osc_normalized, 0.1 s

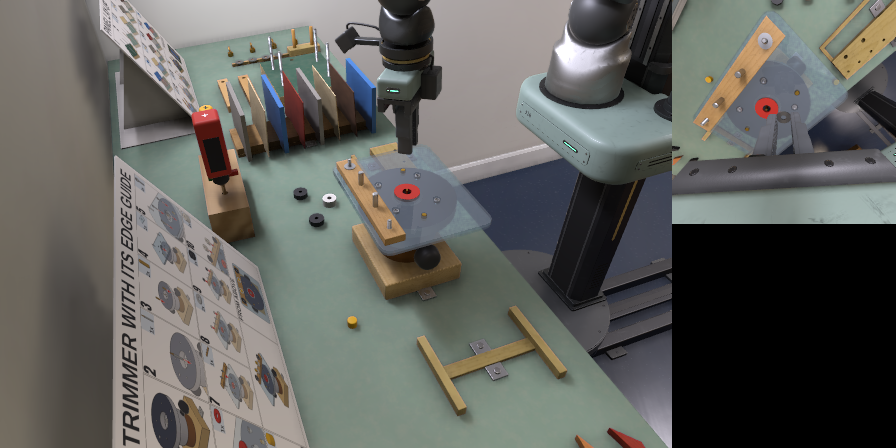R 533 199 211, -4 5 -100, -68 -74 -1, 16. Base. Camera 837 805 641, -22 -72 -66, -94 33 -5

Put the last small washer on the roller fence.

[0.080, 0.127, 0.011, 0.014, -0.004, 0.018, 0.76, 0.000, 0.000, 0.000]
